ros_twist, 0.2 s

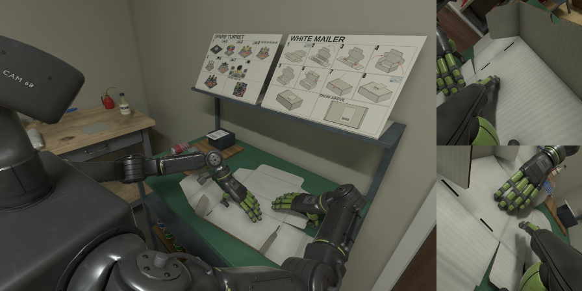R 605 -291 892, 22 6 -97, 1 100 6, 96, tips 16 14 108, 26 140 100, 4 149 106, -17 142 101, -37 122 87. L 527 -65 877, 2 5 -100, 1 100 5, 96, tips 16 -18 106, 26 -140 100, 4 -151 104, -17 -142 101, -37 -121 87. Base. Camera -3 -370 1501, 72 50 -48, 57 -82 -1

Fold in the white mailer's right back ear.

right_twist: {linear: {x: 0.002, y: 0.033, z: 0.068}, angular: {x: 0.00, y: 0.00, z: 0.00}}
right_gripper: {position: 0.096}
right_thumb: {thumb_x: 0.000, thumb_y: 0.000, thumb_z: 0.000}
right_index: {index_x: 0.000, index_y: 0.000, index_z: 0.000}
right_middle: {middle_x: 0.000, middle_y: 0.000, middle_z: 0.000}
right_ring: {ring_x: 0.000, ring_y: 0.000, ring_z: 0.000}
right_little: {little_x: 0.000, little_y: 0.000, little_z: 0.000}
left_twist: {linear: {x: 0.000, y: -0.002, z: 0.000}, angular: {x: 0.00, y: 0.00, z: 0.00}}
left_gripper: {position: 0.096}
left_thumb: {thumb_x: 0.000, thumb_y: 0.000, thumb_z: 0.000}
left_index: {index_x: 0.000, index_y: 0.000, index_z: 0.000}
left_middle: {middle_x: 0.000, middle_y: 0.000, middle_z: 0.000}
left_ring: {ring_x: 0.000, ring_y: 0.000, ring_z: 0.000}
left_little: {little_x: 0.000, little_y: 0.000, little_z: 0.000}
cmd_vel: {linear: {x: 0.000, y: 0.000}, angular: {z: 0.00}}
